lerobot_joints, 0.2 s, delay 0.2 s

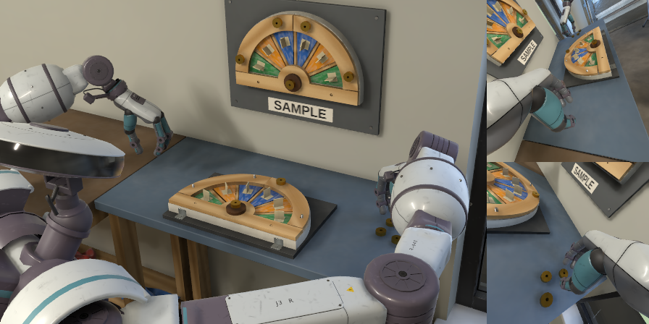R joints 125 30 -83 67 107 -62 -34, 938 -64 880, 1 2 -100, 39 92 2, 32, tips 21 32 153, 34 84 154, 9 85 154. L joints 147 94 -97 108 110 -70 -29, 601 525 949, 1 1 -100, -74 68 0, 32, tips 22 -32 154, 34 -84 155, 9 -84 155. Torso joints 264. Camera -110 -924 1755, 51 72 -48, 80 -60 -5
{"right_j1.pos": 125.2, "right_j2.pos": 29.7, "right_j3.pos": -83.0, "right_j4.pos": 66.8, "right_j5.pos": 106.6, "right_j6.pos": -62.1, "right_j7.pos": -34.4, "right_grip.pos": 27, "right_thumb_x.pos": 21.4, "right_thumb_y.pos": 31.7, "right_thumb_z.pos": 153.4, "right_index_x.pos": 33.6, "right_index_y.pos": 83.8, "right_index_z.pos": 154.4, "right_middle_x.pos": 8.9, "right_middle_y.pos": 84.7, "right_middle_z.pos": 154.0, "left_j1.pos": 147.1, "left_j2.pos": 94.2, "left_j3.pos": -96.6, "left_j4.pos": 108.4, "left_j5.pos": 110.0, "left_j6.pos": -70.2, "left_j7.pos": -29.2, "left_grip.pos": 27, "left_thumb_x.pos": 21.7, "left_thumb_y.pos": -32.0, "left_thumb_z.pos": 153.6, "left_index_x.pos": 33.6, "left_index_y.pos": -84.4, "left_index_z.pos": 154.5, "left_middle_x.pos": 9.1, "left_middle_y.pos": -84.5, "left_middle_z.pos": 154.8, "t1.pos": 264.2}

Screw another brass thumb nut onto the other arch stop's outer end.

{"right_j1.pos": 123.9, "right_j2.pos": 29.6, "right_j3.pos": -82.8, "right_j4.pos": 66.8, "right_j5.pos": 105.9, "right_j6.pos": -61.3, "right_j7.pos": -34.7, "right_grip.pos": 27, "right_thumb_x.pos": 21.6, "right_thumb_y.pos": 32.2, "right_thumb_z.pos": 153.4, "right_index_x.pos": 33.6, "right_index_y.pos": 83.9, "right_index_z.pos": 154.4, "right_middle_x.pos": 8.9, "right_middle_y.pos": 84.8, "right_middle_z.pos": 154.0, "left_j1.pos": 147.1, "left_j2.pos": 94.2, "left_j3.pos": -96.6, "left_j4.pos": 108.4, "left_j5.pos": 110.1, "left_j6.pos": -70.2, "left_j7.pos": -29.2, "left_grip.pos": 27, "left_thumb_x.pos": 21.8, "left_thumb_y.pos": -31.7, "left_thumb_z.pos": 153.7, "left_index_x.pos": 33.6, "left_index_y.pos": -83.8, "left_index_z.pos": 155.2, "left_middle_x.pos": 9.1, "left_middle_y.pos": -84.4, "left_middle_z.pos": 154.8, "t1.pos": 264.2}
